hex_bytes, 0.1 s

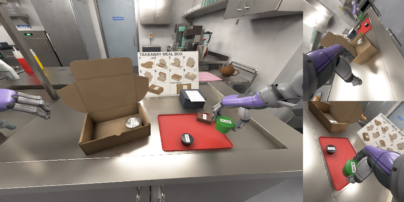R 273 280 268, 0 100 0, -66 0 75, 46, tips 15 13 124, 21 76 125, 4 72 125, -13 68 122. L -378 223 222, 2 94 33, -90 16 -40, 75, tips 15 -2 124, 21 -92 126, 4 -92 126, -12 -92 122. Base. Head -14 34. Camera 1273, 0 56 83, 100 0 0

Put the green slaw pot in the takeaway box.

8B68DD7D380180682EAE1800800800800800800800800800800800800800800800800800800372800800800800800800800800800800800800800800800800800
